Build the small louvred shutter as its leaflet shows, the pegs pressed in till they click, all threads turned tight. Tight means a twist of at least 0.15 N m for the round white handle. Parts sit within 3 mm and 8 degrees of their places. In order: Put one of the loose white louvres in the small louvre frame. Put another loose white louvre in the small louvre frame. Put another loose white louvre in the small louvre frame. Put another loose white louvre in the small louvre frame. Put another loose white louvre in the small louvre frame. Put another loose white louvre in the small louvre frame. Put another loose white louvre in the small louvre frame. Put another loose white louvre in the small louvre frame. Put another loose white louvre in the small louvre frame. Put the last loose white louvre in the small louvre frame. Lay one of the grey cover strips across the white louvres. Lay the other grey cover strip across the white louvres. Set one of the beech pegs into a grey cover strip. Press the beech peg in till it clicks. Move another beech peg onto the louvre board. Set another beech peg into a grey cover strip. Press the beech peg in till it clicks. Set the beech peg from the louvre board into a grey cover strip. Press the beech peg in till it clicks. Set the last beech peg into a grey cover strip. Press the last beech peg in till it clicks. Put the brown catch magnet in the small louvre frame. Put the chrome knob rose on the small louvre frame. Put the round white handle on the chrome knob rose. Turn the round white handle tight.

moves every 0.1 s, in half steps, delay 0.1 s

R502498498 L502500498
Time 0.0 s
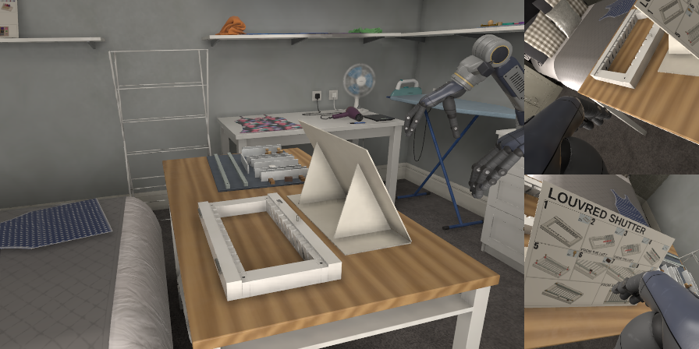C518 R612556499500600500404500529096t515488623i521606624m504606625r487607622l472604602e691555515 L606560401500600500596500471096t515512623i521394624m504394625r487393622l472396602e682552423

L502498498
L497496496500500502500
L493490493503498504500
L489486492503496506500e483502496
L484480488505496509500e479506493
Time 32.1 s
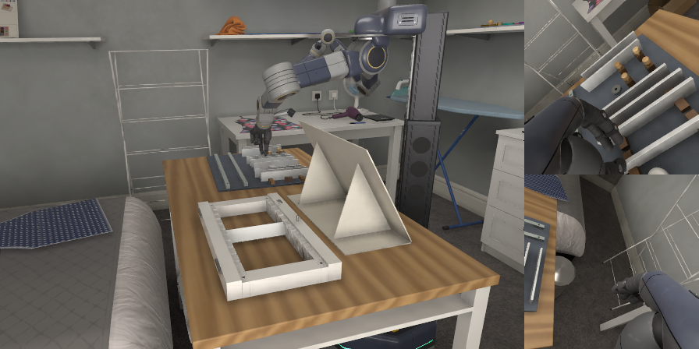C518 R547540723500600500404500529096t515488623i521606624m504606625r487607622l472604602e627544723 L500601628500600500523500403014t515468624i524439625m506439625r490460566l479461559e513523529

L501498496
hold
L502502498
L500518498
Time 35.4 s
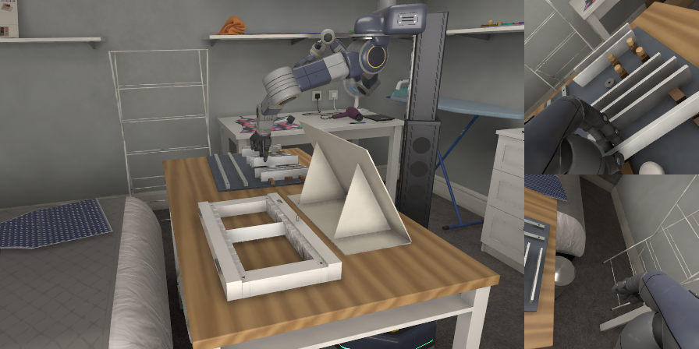C518 R547540723500600500404500529096t515488623i521606624m504606625r487607622l472604602e627543723 L500605627500600500522500402001t515461624i523444625m507445625r491460561l479460555e514526530

L491426439493498497500
L484466403489500495500e528460441
L479492380485500494500r499499498l500499498e539472434
L478500374483498494500e545482435
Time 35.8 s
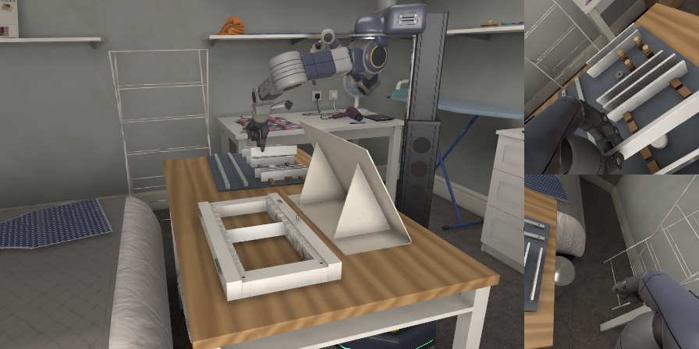C518 R547540723500600500404500529096t515488623i521606624m504606625r487607622l472604602e627544723 L497593611502600493523493403001t515461624i523444625m507445625r491460558l479460553e517515519

L480500376485498494500e546484443
L480500378485498494500r500498499l500499499e545480449
L480502378483498494500e542484458
L478502376483498494500e543488461
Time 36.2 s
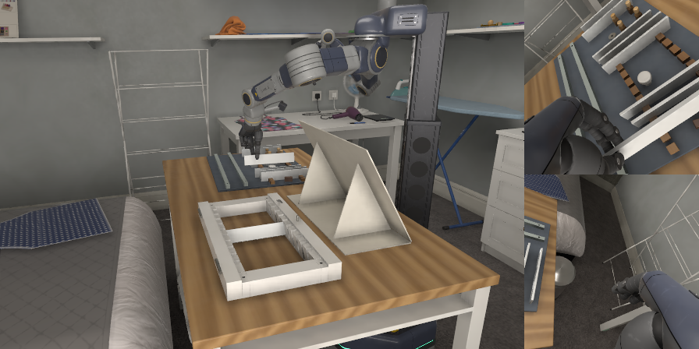C518 R547541723500600500404500529096t515488623i521606624m504606625r487607622l472604602e627544723 L492593583506598481524480405001t515461624i523444625m507445625r490458556l478459551e528511505

L478500378485498494500e538488468
L480500378485498494500e533490475
L480500378483498494500e529490480
L478500378483498494500e522490485
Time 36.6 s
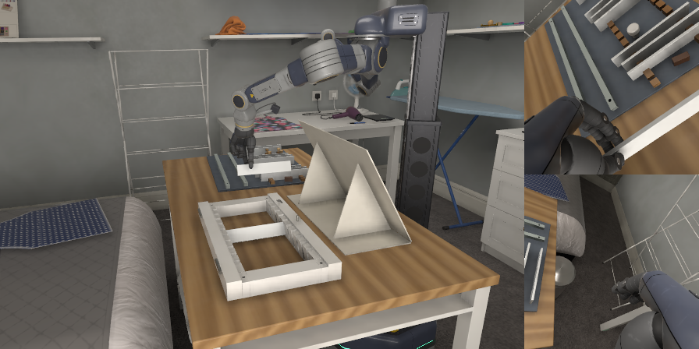C518 R547540723500600500404500529096t515488623i521606624m504606625r487607622l472604602e627544723 L487593555510595470524469408001t515461624i523444625m507445625r490458556l478458551e537509497

L480502378483498494500e517492490
L480500378483498494500e513494492
L478500378485500496500e504494497
L478500378485500496500
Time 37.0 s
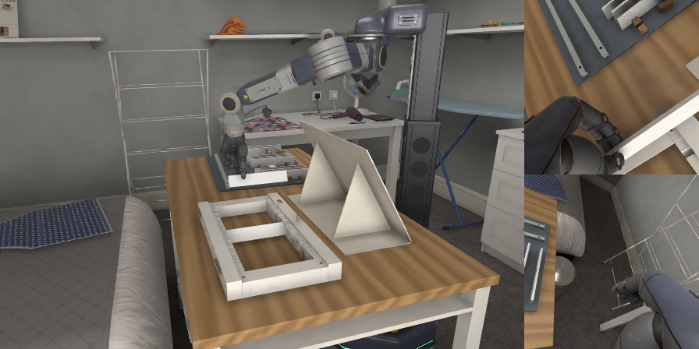C518 R547540723500600500404500529096t515488623i521606624m504606625r487607622l472604602e627544723 L482593527515590459524457413001t515461624i523444625m507445625r490458556l478458551e542507494

L481508382483498494500
L482524387483498494500
L485536409485498496500e476522516
L491540441490498497500
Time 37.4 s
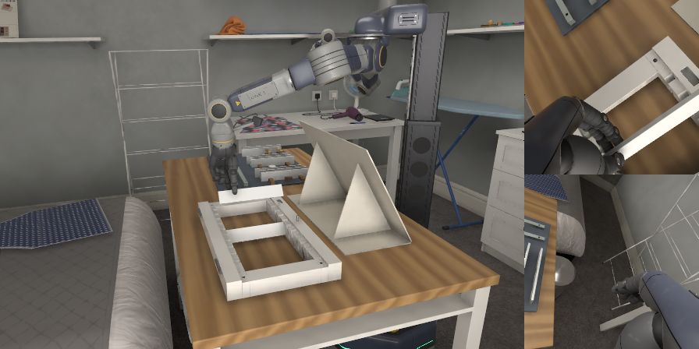C518 R547540723500600500404500529096t515488623i521606624m504606625r487607622l472604602e627543723 L477598499519584449523445420001t515461624i523444625m507445625r490458556l478458551e540511496

L496532470492500499500
L501516490
hold
hold
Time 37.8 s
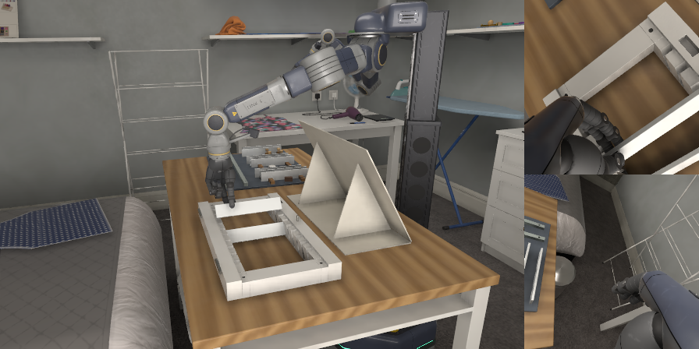C518 R547540723500600500404500529096t515488623i521606624m504606625r487607622l472604602e627543722 L476602495520582446523442421001t515461624i523444625m507445625r490458556l478458551e538513497

hold
L502498500
hold
L502498502
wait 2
Lt500490497r500499500
hold
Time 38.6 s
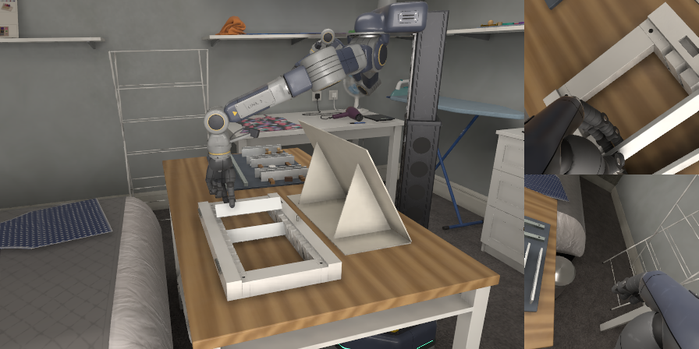C518 R547540723500600500404500529096t515488623i521606624m504606625r487607622l472604602e627543722 L476602495520582446523442422001t515461624i523444625m507445625r490458556l478458551e538513497

hold
L502498500501502496500
L502500498501502492500
L502504498501502492500
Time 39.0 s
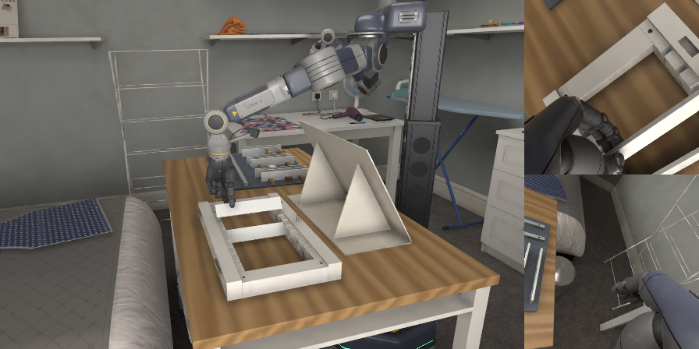C518 R547540723500600500404500529096t515488623i521606624m504606625r487607622l472604602e627543722 L476602495520582446522442421001t515461624i523444625m507445625r490457556l478458551e537513497

L502506498
L503506495500500498500
L505508493
L503508493
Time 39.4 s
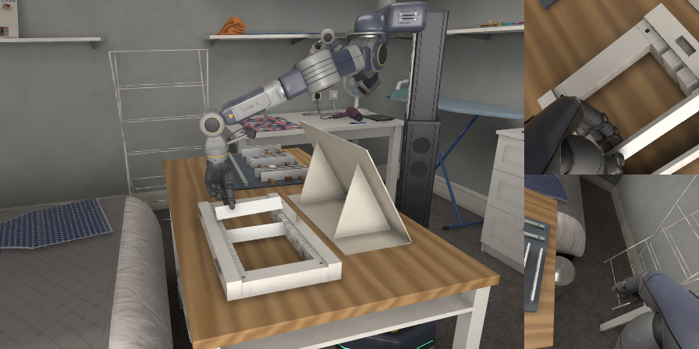C518 R546540723500600500404500529096t515488623i521606624m504606625r487607622l472604602e627543722 L476604494523581446519442421001t515461624i523444625m507445625r490457556l478458551e535515499

L499504494
L499504496
L503506495498502502500
L504506497499504504500
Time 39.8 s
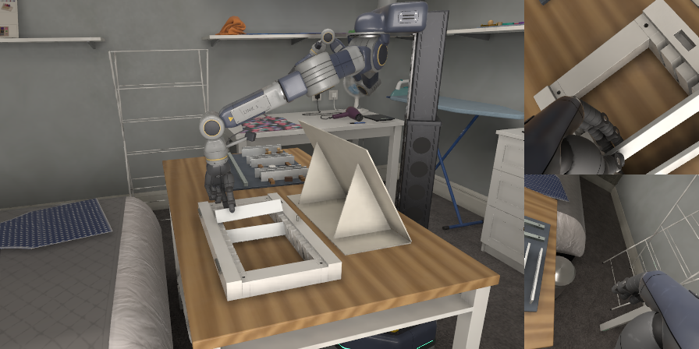C518 R547540723500600500404500529096t515488623i521606624m504606625r487607622l472604602e627543722 L476605493524581446519442421001t515461624i523444625m507445625r490457556l478458551e535517500

L504504497499504504500
L504504497501500504500
L504504497
L503510493
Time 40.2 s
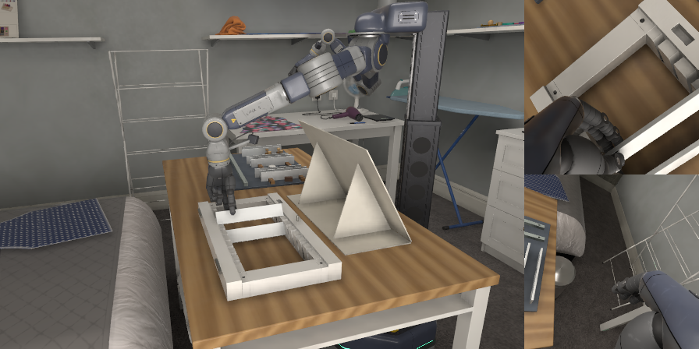C518 R547540723500600500404500529096t515488623i521606624m504606625r487607622l472604602e627543722 L476607492520581445519442421001t515461624i523444625m507445625r490457556l478458551e536517499

L505514491498500502500
L505508495
L504502497
hold
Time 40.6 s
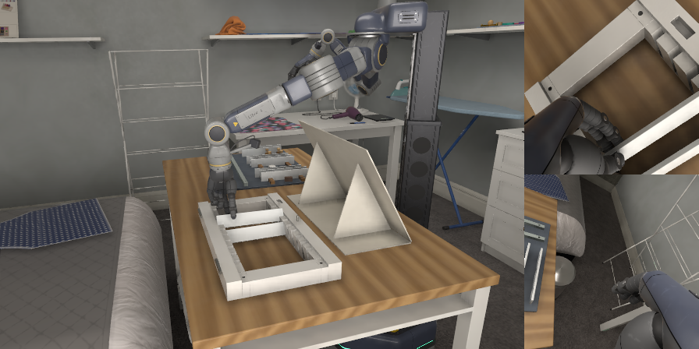C518 R547540723500600500404500529096t515488623i521606624m504606625r487607622l472604602e627543722 L477609491520581445520442421001t515461624i523444625m507445625r490457556l478458551e537518498

hold
L503504495502500498500
L503510490504498497500
L504516487502498498500
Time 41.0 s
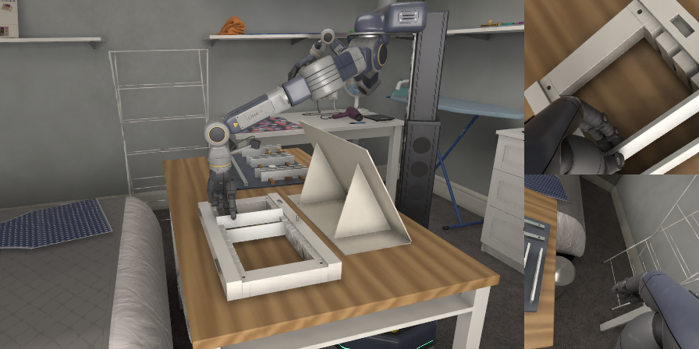C518 R547540723500600500404500529096t515488623i521606624m504606625r487607622l472604602e627543722 L477610490520581445519442421001t515461624i523444625m507445625r490457556l478458551e537519499

L506518487t499490497
L506516489
L505510491
L503504495
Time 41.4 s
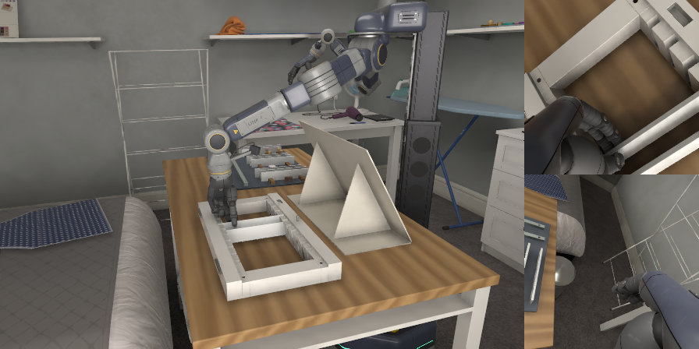C518 R547540723500600500404500529096t515488623i521606624m504606625r487607622l472604602e627543722 L478614488522581446519442421001t514461624i523444625m507445625r490457556l478458551e536522500

hold
hold
L502500500t500495498i500502499m500503499
Lt500499500i500500501m500501500
Lt500501500i500498500m500498500
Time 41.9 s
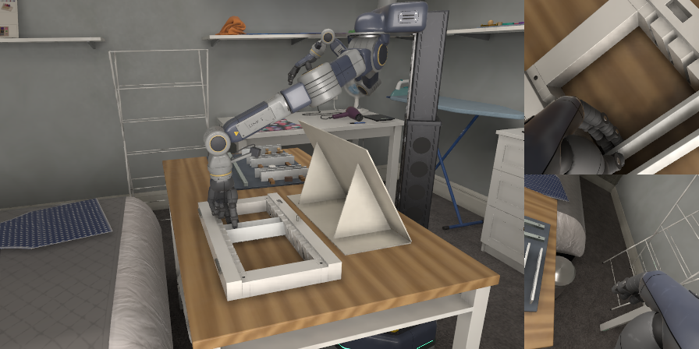C518 R547540723500600500404500529096t515488623i521606624m504606625r487607622l472604602e627543722 L478614487522581446519442421002t514461625i523444625m507445625r490457556l478458551e536523500

Lt500503500i500497500m500497500
Lt500504500i500496500m500496500
Lt500505500i500496500m500496500r500501502l500501501
Li500499500r500500504l500502505
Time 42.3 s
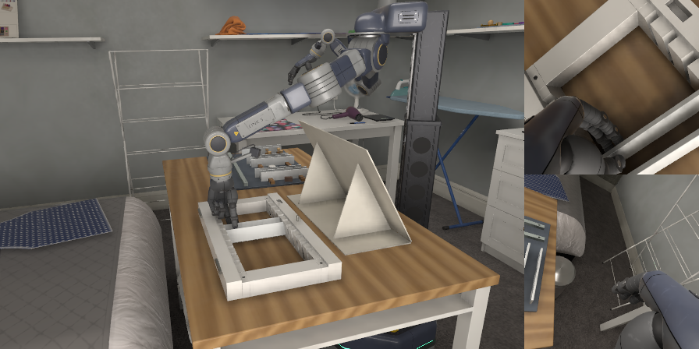C518 R547540723500600500404500529096t515488623i521606624m504606625r487607622l472604602e627543722 L478614487522581446519442421008t515464625i524441625m507441625r490457556l478458551e536523500

Lr500501504l500501504
Lr500503505l501502504
Lr500503505l501501504
L497486508i500499500r500502506l501500504
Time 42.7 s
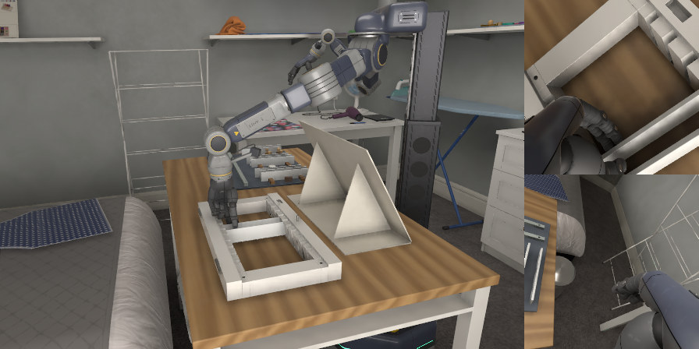C518 R547540723500600500404500529096t515488623i521606624m504606625r487607622l472604602e627543722 L478614487521581446519442421013t514468625i524439625m507439625r490459561l478460555e536523500

L491460523r500500505e493470497
L491430538504500501500r500499502e502450488
L497406547508500503500l500500501e517442479
L504418568511500505500e518448481
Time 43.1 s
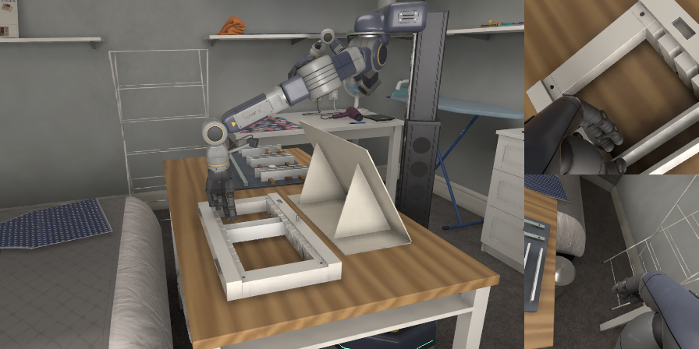C518 R546540723500600500404500529096t515488623i521606624m504606625r487607622l472604602e627543722 L476606492521582447519443420014t515468625i524439625m507439625r490461567l479461559e536517499

L511458602513500504500e511472490
L514490625515500504500e504492497
L513502630515500506500e494500503
L513504630513502504500e489504508
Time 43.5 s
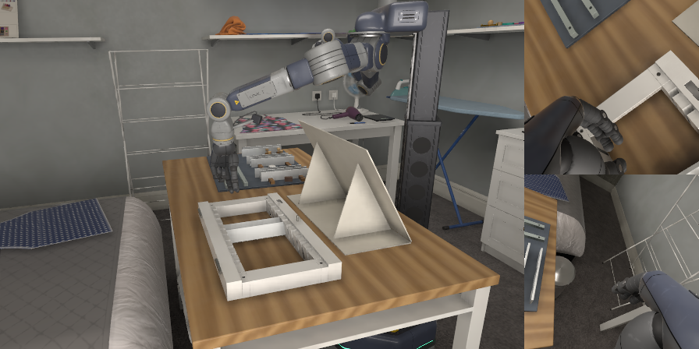C518 R547540723500600500404500529096t515488623i521606624m504606625r487607622l472604602e627543722 L478595513518587455521452415014t514468625i524438625m507439625r490460567l479461560e539509496

L515502631513502504500e482508513
L515502631515500506500e476512518
L515502631515500506500e471510522
L515504629513502504500e464512529
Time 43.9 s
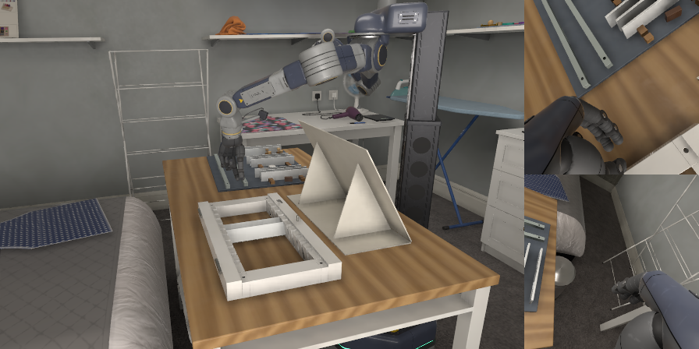C518 R546540723500600500404500529096t515488623i521606624m504606625r487607622l472604602e627543723 L480596543514592463522461411014t514468625i524438625m507439625r490460567l479461560e536510498

L513504630513502504500e459512536
L513502632515500506500e456514543
L515504629513500506500e458514544
L515502629513500506500e455516553
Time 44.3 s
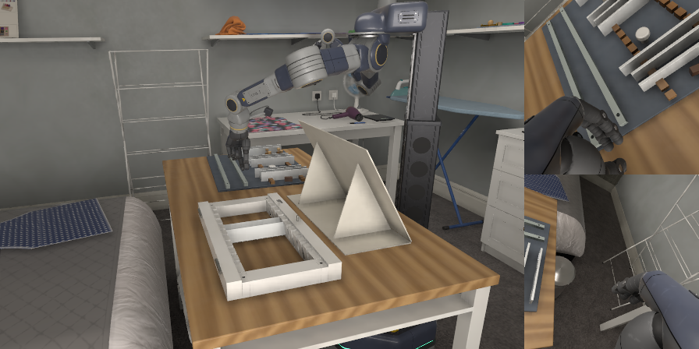C518 R547540723500600500404500529096t515488623i521606624m504606625r487607622l472604602e627543722 L483598572511596473522471407014t514468625i524438625m507439625r490460567l479461560e527513506

L513502630515500506500e456518559
L515504629515502504500e457518565
L514502627513502506500e458518573
L513502630513500506500e463522578
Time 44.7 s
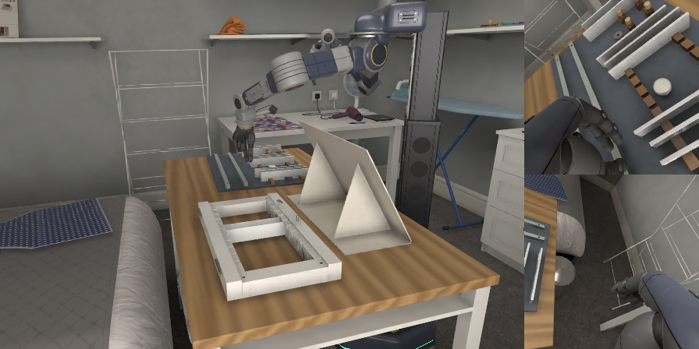C518 R547540723500600500404500529096t515488623i521606624m504606625r487607622l472604602e627543722 L486599602507598482523481404014t514468625i524438625m507439625r490460567l479461560e517516520

L513502630515500506500e466520586
L514504627515502506500e471518591
L514504627513502506500e477518594
L513502617513500506500e485518591
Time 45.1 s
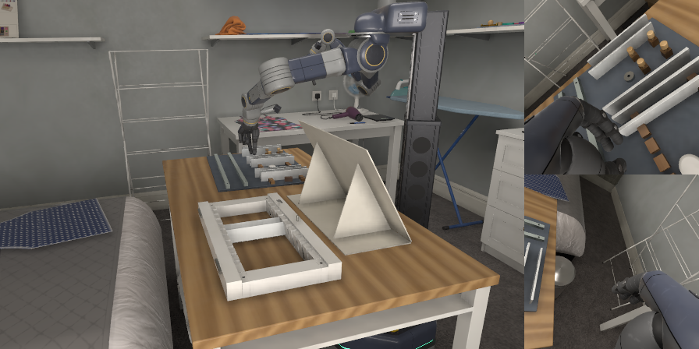C518 R547540723500600500404500529096t515488623i521606624m504606625r487607622l472604602e627543722 L489600631503600492522491403014t514468625i524438625m507439625r490460567l479461560e509520539

L510502600511500505500e493516578
L505500566508500503500
L502500526505500503500
L500500500
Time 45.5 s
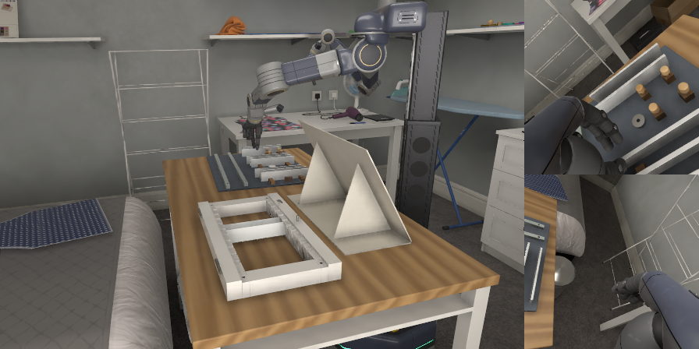C518 R547541723500600500404500529096t515488623i521606624m504606625r487607622l472604602e627543722 L491600654501600499522499402014t515468625i524438625m507439625r490460567l479461560e507523556

hold
L501498496
L502508498
L502526498
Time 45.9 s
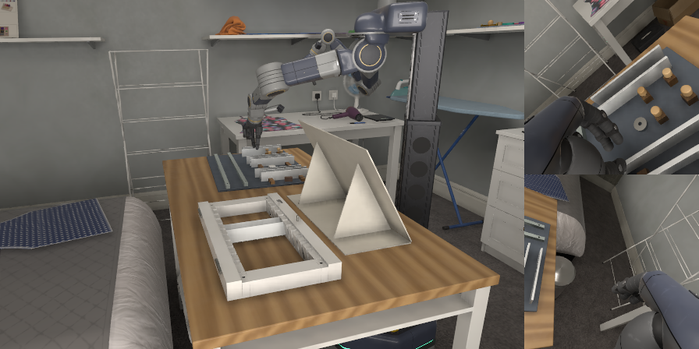C518 R547540723500600500404500529096t515488623i521606624m504606625r487607622l472604602e627543722 L491600654500600500522500402014t515468625i524438625m507439625r490460567l479461560e507523556

L501538496
L501538496
L501534496
L502526498
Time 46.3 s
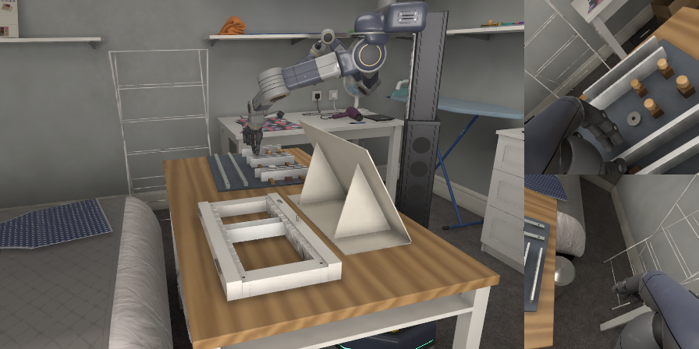C518 R547541723500600500404500529096t515488623i521606624m504606625r487607622l472604602e627543722 L491608654500600500522500402014t515468625i524438625m507439625r490460567l479461560e509528557

L500514498e503508506
L502504498e501500504
Le500498500
hold
